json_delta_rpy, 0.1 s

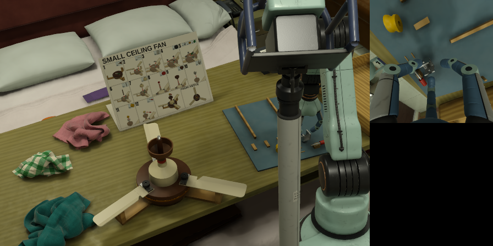R 378 -184 64, 0 0 -100, 44 -90 0, 43, tips 0 -30 147, 26 15 146, -26 15 147. Base. Camera -707 728 1290, 70 -28 -65, -42 -91 -6

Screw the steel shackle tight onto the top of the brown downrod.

{"arm": {"position": {"x": 0.0, "y": -0.1, "z": -4.4}, "rotation": {"roll": 0.0, "pitch": 0.0, "yaw": 0.4}}}
